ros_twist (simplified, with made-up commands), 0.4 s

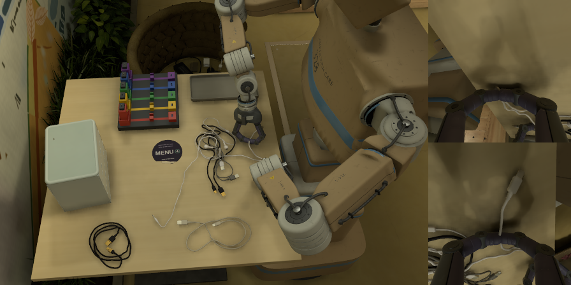R 279 -17 3, -7 34 -94, -86 46 23, 0, tips 0 -4 128, 0 6 129. L 231 127 5, -23 -41 -88, 96 -23 -14, 0, tips 0 5 130, 0 -5 130. Base. Camera 510 737 1124, -8 -57 -82, -99 13 1

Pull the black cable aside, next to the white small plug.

right_twist: {linear: {x: 0.032, y: 0.000, z: -0.001}, angular: {x: 0.00, y: 0.00, z: 0.00}}
right_gripper: {position: 0.000}
right_thumb: {thumb_x: 0.000, thumb_y: -0.060, thumb_z: 0.038}
right_index: {index_x: 0.000, index_y: 0.070, index_z: 0.058}
left_twist: {linear: {x: 0.000, y: 0.000, z: 0.000}, angular: {x: 0.00, y: 0.00, z: 0.00}}
left_gripper: {position: 0.000}
left_thumb: {thumb_x: 0.000, thumb_y: 0.061, thumb_z: 0.040}
left_index: {index_x: 0.000, index_y: -0.074, index_z: 0.064}
cmd_vel: {linear: {x: 0.000, y: 0.000}, angular: {z: 0.000}}
